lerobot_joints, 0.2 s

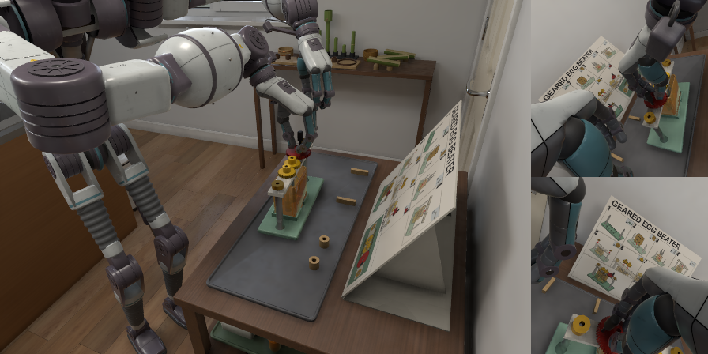R joints 104 6 -95 109 44 -92 96, 579 243 167, 3 -1 -100, 99 13 3, 8, tips 22 45 153, 34 73 155, 9 72 155. L joints 88 96 -74 131 78 -48 16, 517 398 215, 0 0 -100, -91 41 0, 35, tips 21 -30 153, 34 -86 155, 9 -86 155. Torso joints 503. Base. Camera 1102 -402 605, -59 60 -54, 74 67 -6
{"right_j1.pos": 103.7, "right_j2.pos": 6.0, "right_j3.pos": -95.1, "right_j4.pos": 108.8, "right_j5.pos": 44.0, "right_j6.pos": -91.8, "right_j7.pos": 96.1, "right_grip.pos": 7, "right_thumb_x.pos": 22.1, "right_thumb_y.pos": 44.5, "right_thumb_z.pos": 152.9, "right_index_x.pos": 33.8, "right_index_y.pos": 73.4, "right_index_z.pos": 155.0, "right_middle_x.pos": 8.7, "right_middle_y.pos": 72.2, "right_middle_z.pos": 154.7, "left_j1.pos": 87.8, "left_j2.pos": 95.5, "left_j3.pos": -74.3, "left_j4.pos": 130.7, "left_j5.pos": 78.4, "left_j6.pos": -47.9, "left_j7.pos": 15.5, "left_grip.pos": 30, "left_thumb_x.pos": 21.4, "left_thumb_y.pos": -30.0, "left_thumb_z.pos": 153.1, "left_index_x.pos": 33.5, "left_index_y.pos": -85.7, "left_index_z.pos": 154.8, "left_middle_x.pos": 8.9, "left_middle_y.pos": -86.0, "left_middle_z.pos": 154.5, "t1.pos": 502.8, "forward.pos": 0.0, "left.pos": 0.0, "turn_left.pos": 0.0}

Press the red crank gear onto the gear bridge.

{"right_j1.pos": 103.1, "right_j2.pos": 6.0, "right_j3.pos": -96.1, "right_j4.pos": 108.5, "right_j5.pos": 43.2, "right_j6.pos": -91.0, "right_j7.pos": 96.7, "right_grip.pos": 0, "right_thumb_x.pos": 23.3, "right_thumb_y.pos": 50.9, "right_thumb_z.pos": 151.4, "right_index_x.pos": 32.8, "right_index_y.pos": 69.2, "right_index_z.pos": 153.3, "right_middle_x.pos": 8.6, "right_middle_y.pos": 68.8, "right_middle_z.pos": 153.4, "left_j1.pos": 87.7, "left_j2.pos": 95.4, "left_j3.pos": -74.4, "left_j4.pos": 130.6, "left_j5.pos": 78.2, "left_j6.pos": -47.8, "left_j7.pos": 15.6, "left_grip.pos": 30, "left_thumb_x.pos": 21.2, "left_thumb_y.pos": -30.0, "left_thumb_z.pos": 153.1, "left_index_x.pos": 33.5, "left_index_y.pos": -85.8, "left_index_z.pos": 154.8, "left_middle_x.pos": 8.8, "left_middle_y.pos": -86.0, "left_middle_z.pos": 154.6, "t1.pos": 504.0, "forward.pos": 0.0, "left.pos": 0.2, "turn_left.pos": 0.0}
